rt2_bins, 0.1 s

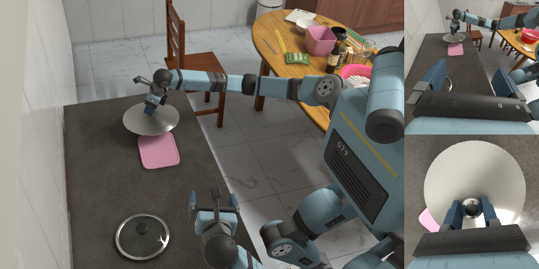R 648 -655 108, 30 -14 -94, -53 -85 -4, 40. L 612 44 342, -21 -95 -21, -96 25 -13, 94. Camera 843 612 1141, -24 -69 -68, -96 29 4

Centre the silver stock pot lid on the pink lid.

0 128 128 129 128 128 128 253 128 128 128 128 128 128 0
